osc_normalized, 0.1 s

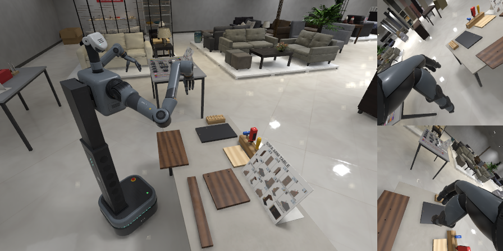R 493 -339 1255, 0 0 -100, 82 58 1, 41, tips 17 18 123, 26 76 124, 6 75 124, -15 76 121. L 491 339 1250, -1 0 -100, -82 58 1, 96, tips 17 13 122, 29 -106 123, 6 -107 125, -18 -107 121. Base. Camera -413 -1223 1799, 60 58 -56, 69 -72 -1

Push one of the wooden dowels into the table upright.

[0.000, 0.000, 0.000, 0.000, 0.000, 0.000, 0.13, 0.000, 0.000, 0.000, 0.000, 0.000, 0.000, 0.000, 0.000, 0.000, 0.000, 0.000, 0.000, 0.001, -0.002, 0.000, 0.000, 0.000, 0.000, -1.00, 0.000, 0.000, 0.000, 0.000, 0.000, 0.000, 0.000, 0.000, 0.000, 0.000, 0.000, 0.000, 0.184, -0.005, -0.096]
